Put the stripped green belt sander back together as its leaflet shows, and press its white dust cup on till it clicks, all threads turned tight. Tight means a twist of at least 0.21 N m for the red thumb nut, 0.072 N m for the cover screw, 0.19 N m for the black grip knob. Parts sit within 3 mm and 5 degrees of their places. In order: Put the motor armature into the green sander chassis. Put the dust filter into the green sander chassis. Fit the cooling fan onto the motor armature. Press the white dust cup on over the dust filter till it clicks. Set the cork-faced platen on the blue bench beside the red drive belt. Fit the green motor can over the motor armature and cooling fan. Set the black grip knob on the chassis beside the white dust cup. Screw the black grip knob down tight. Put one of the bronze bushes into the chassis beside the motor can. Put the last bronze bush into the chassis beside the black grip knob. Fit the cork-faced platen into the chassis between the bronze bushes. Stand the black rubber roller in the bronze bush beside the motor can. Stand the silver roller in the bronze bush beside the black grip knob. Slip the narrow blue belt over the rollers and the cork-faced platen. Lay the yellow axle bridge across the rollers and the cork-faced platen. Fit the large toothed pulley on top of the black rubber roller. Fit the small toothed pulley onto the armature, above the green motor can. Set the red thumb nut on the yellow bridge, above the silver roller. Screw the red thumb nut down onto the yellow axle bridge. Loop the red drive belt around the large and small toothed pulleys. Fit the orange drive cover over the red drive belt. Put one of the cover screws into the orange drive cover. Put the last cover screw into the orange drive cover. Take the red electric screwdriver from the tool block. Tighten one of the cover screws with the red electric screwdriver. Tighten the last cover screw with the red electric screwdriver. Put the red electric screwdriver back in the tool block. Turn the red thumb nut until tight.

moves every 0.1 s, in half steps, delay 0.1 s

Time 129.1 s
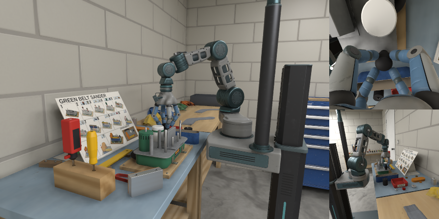C509 R501564509500600500446500584039t500471657i529500657m500529657r471500656e564474534

R502500500500386500500
R500500500500386500500
R500500500500386500500t500499500i501500500r499500501
R500500500500386500500m500501500
R500500500500386500500
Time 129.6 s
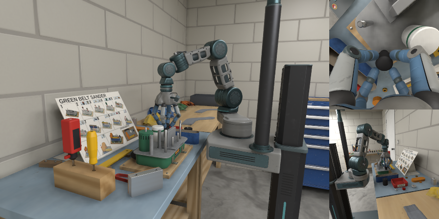C509 R502564509500600500400500496040t500471657i530500657m500530657r470500657e564473535

R498500500500386500500t500498500i501500500r499500500
R500500500500386500500m500501500r499500500e500502498
R500500500500386500500t500499501m500501501
R502498499500386500500t500499501
R500500500500386500500i501500500r499500500
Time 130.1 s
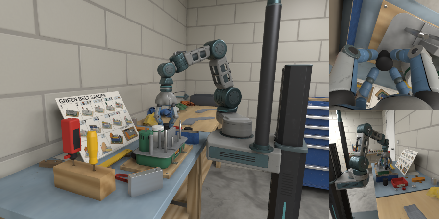C509 R502564509500600500454500411043t500469657i531500657m500531658r469500657e563472536

R498500500500384500500
R500500500500386500500
R500500500500386502500
R500500500500394502500t500505500i496500500m500494500r505500500
R500500500500422500500
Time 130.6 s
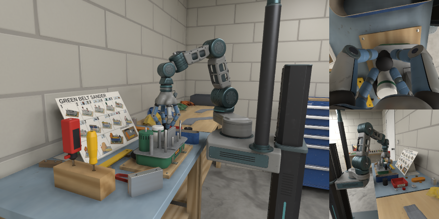C509 R502564509500600500543500410042t500469658i531500657m500530658r469500657e563471536

R500500500502468500500t500505500i496500500m500494500
R500500500502536500500t500505500i496500500m500499499r505500500
R502500500500588500500t500502499i498500499m500496498r502500499e505508497
R500500500500612500500t500511495i484500493m500481492r516500493
R500500500500616500500t500519490i472500485m500468484r528500485
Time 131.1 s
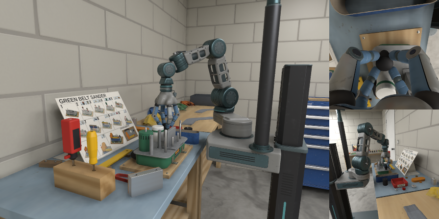C509 R502564509500600500508500400034t500474657i527500657m500527658r474500657e563472536

R500500500500614500500t500524486i465500479m500462477r535500478
R500498500500614500500t500523487r534500479
R500498500500614500500i467500480
R500498500500616500500
R500498500500616500500m500464478e503508495
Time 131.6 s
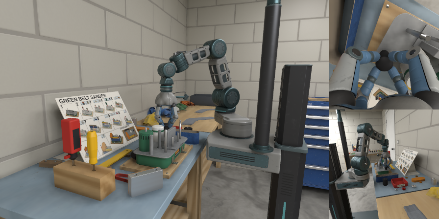C509 R502564509500600500412500452031t500475656i526500656m500525657r475500657e563472536

R500498500500614498500
R500498500500614500500
R498498500500614500500
R500498500500614500500
R498498500498614500500
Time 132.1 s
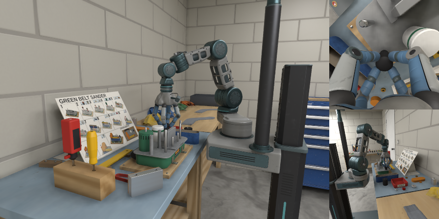C509 R502564509500600500410500543031t500475656i526500656m500525657r475500657e564473535

R498498500498614500500e505508497
R498498500500614500500
R498498500500616500500
R498498501500616500500
R500496502500614500500
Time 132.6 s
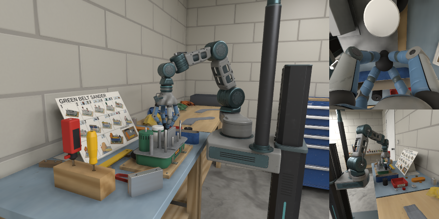C509 R502564509500600501492499600031t500475656i525500656m500525657r475500657e565475534

R500496502500614500500e505508495
R500496502498614500500
R500496502500602502500
R500496502500560500500
hold
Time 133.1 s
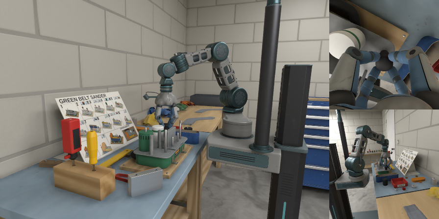C509 R502564509500600500572500570031t500475656i526500656m500525657r475500657e565476533

hold
R500498502500514502500t500520490i470500483m500467481r531500482
R500498502500520502500t500509496i486500494m500484493r515500493
R500498502500476500500t500499500i501500500m500501500r499500500
R498498501500420500500t500497500i503500500m500503500r497500500
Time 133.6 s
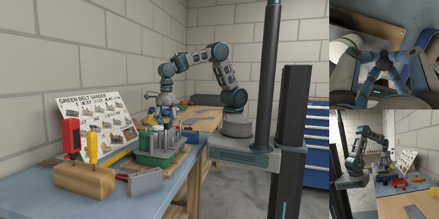C509 R502564509500600500573500569033t500474657i526500657m500526658r474500657e565476533

R500500502500390500500t500497500i503500500m500503500r497500500
R500500500498384500500
R500500500500386500500i501500500e500500500
R500500500500386500500m500501500
R502500500500386500500
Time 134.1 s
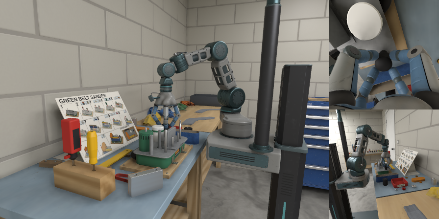C509 R502564509500600500469500595039t500471657i529500657m500529658r471500657e565475534

R500500500500386500500m500502500
R500500500500386500500t500499500i501500500r499500500
R500500500500386500500
R500500500500386500500
R500500500500384500500t500499501i501500501
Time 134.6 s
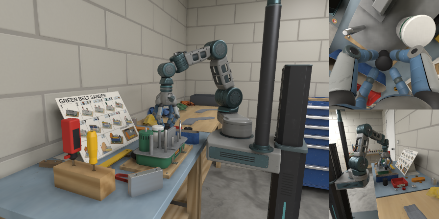C509 R501564509500600500405500531042t500470657i530500657m500531658r470500657e564473535

R500500500500384500500i501500501r499500501e499502498
R500500500500386500500i501500501
R502500500500386500500t500499500i501500500r499500500
R498500500500386500500
R500500500500386500500
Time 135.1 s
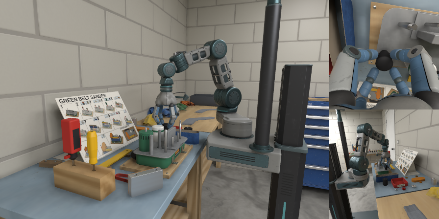C509 R501564509500600500426500432043t500469658i531500657m500531658r469500657e563472535

R500498498500386500500
R500500500500386500500
R500500500500386500500
R500500500500386502500
R500500500501392502500t500505500i495500500m500495500r504500500
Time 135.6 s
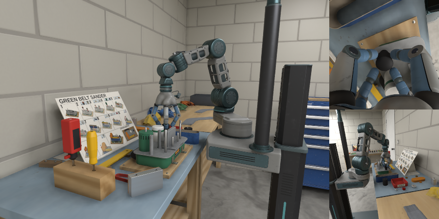C509 R501564509500600499522499402044t500469658i531500657m500531658r469500657e562471536

R500500500502418500500e503504497
R500500500500456500500t500505500m500495500r504500500
R502498500500522500500t500505500i501500500m500499500r504500500
R500500500500580500500t500501500i501500500r504500500
R500500500500608500500t500505498i493500498m500491497r506500498
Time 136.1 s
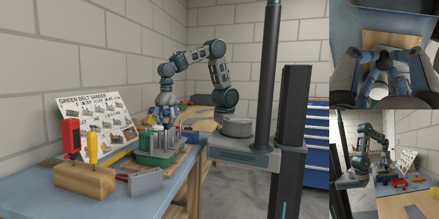C509 R501564509500600500533500405036t500474658i529500658m500528658r473500658e563472536

R500500500500614500500t500514493i478500490m500477489r519500490
R500500500500616498500t500522488i466500481m500465480r531500482
R500500500500616498500t500524487i464500479m500463477r534500479
R500498500500614500500
R500498500500614500500e507506498
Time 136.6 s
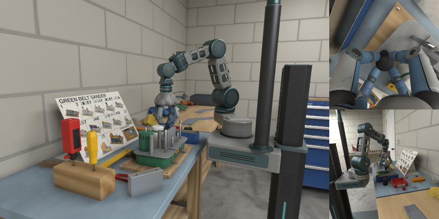C509 R501564509500600500434500425031t500475657i526500657m500526657r475500656e563472536

R500498500500614500500
R500498498500614500500
R498498500500614500500
R498498500500614500500
R498498500500614500500e503508495
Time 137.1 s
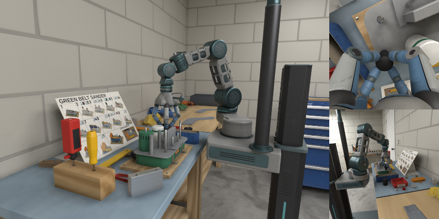C509 R502565509500600500402500519031t500475657i526500657m500526657r475500656e564473535

R498498500500616500500
R498498500500616500500
R498498500500614500500
R498498500500614500500
R498498500500614500500
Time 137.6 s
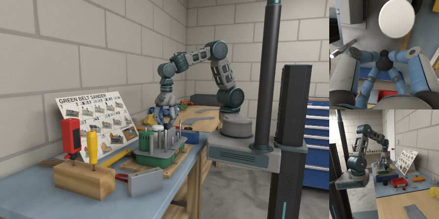C509 R502565509500600500467500594031t500475657i526500657m500526657r475500657e564474534

R498498501500614500500e505508495
R498498501500616500500
R498498501500616500500
R498498501500606500500
R498496501500568500500
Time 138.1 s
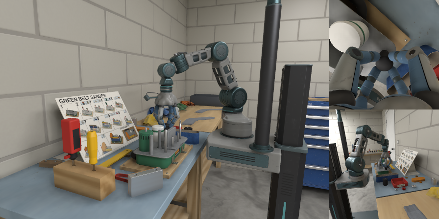C509 R502565509500600500564500577031t500475657i526500657m500526657r475500657e565475533

hold
R498498501500504500500
hold
R498498501500502500500t500518491i473500486m500472485r526500486
R500498502500516500500t500506497i490500496m500490496r509500496
R500498502500520500500t500499500i501500500m500501500r499500500
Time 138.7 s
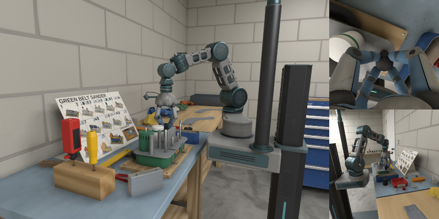C509 R502565509500600500576500566032t500475657i526500657m500526657r475500657e565476533

R500500502500474500500t500497500i503500500m500503500r497500500
R500500502498420500500t500497500i504500500m500504500r497500500
R500500500498390500500e501500502
R500500500500384500500i501500500
R502500500500386502500
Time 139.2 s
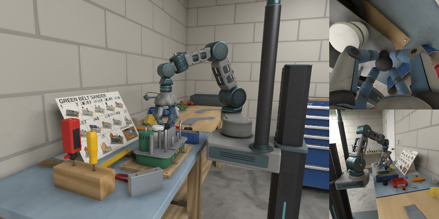C509 R501565509500600500530500595040t500471657i530500657m500530658r471500657e565475534

R500500500500386500500t500499500r499500500
R500500500500386500500t500498500i501500500
R500500500500386500500r498500500
R500500500500386500500
R500500500500386500500m500501500
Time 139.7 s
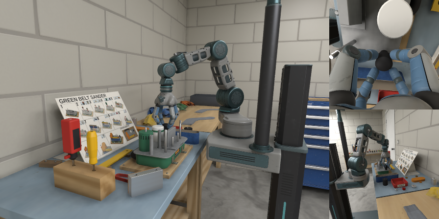C509 R502565509500600500433500574043t500469657i531500657m500531658r470500657e564473535

R500500500500386500500e500500500
R500500500500386500500
R500498500500386500500
R498500500500386500500
R500500500500386500500
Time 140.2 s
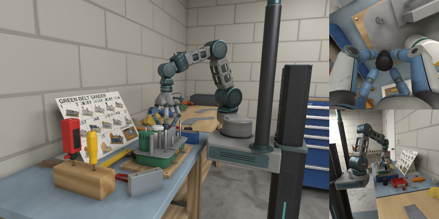C509 R501564509500600500402500479044t500469657i531500657m500532658r469500657e563473535

R502500500500386500500
R500500500500386500500
R500500498500386500500
R500500498500386500500e502502499
R500500500500386500500
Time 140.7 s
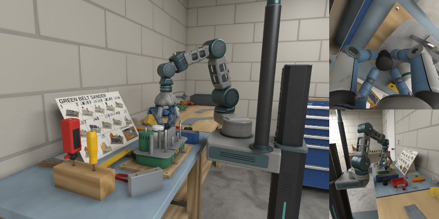C509 R502565509500600499470500405044t500469657i531500657m500532658r469500657e563472536

R500500500500386502500
R500500500500390502500t500504501i496500501m500495500r504500501
R500500500502416500500
R500498500502456500500t500504500i495500500m500495500r504500500
R500500500500522500500t500506500i494500500m500495500r506500500
